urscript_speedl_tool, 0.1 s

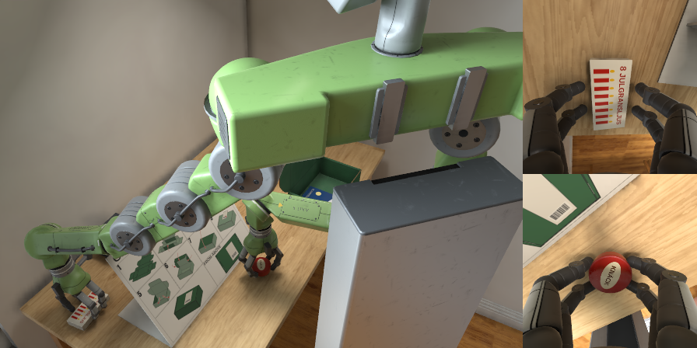R -14 1006 814, 0 100 0, 89 0 45, 43, tips 18 -29 147, 18 30 146, -18 28 146, -18 -27 146. L -493 1017 689, 15 99 -6, 91 -16 -37, 67, tips 19 41 147, 18 -41 147, -18 -41 146, -18 41 147. Base. Camera 1042, -1 63 78, 100 1 0

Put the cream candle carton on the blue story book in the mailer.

speedl(in_tool([0.000, 0.000, 0.000, 0.00, 0.00, 0.00]), a=5) # right
rq_move(197) # right
set_thumb([0.000, 0.000, 0.000]) # right
set_index([0.000, 0.000, 0.000]) # right
set_middle([0.000, 0.000, 0.000]) # right
set_ring([0.000, 0.000, 0.000]) # right
speedl(in_tool([-0.001, 0.001, 0.005, 0.00, 0.00, 0.00]), a=5) # left
rq_move(120) # left
set_thumb([0.000, 0.000, 0.000]) # left
set_index([0.000, 0.000, 0.000]) # left
set_middle([0.000, 0.000, 0.000]) # left
set_ring([0.000, 0.000, 0.000]) # left
set_base([0.000, 0.000, 0.00])
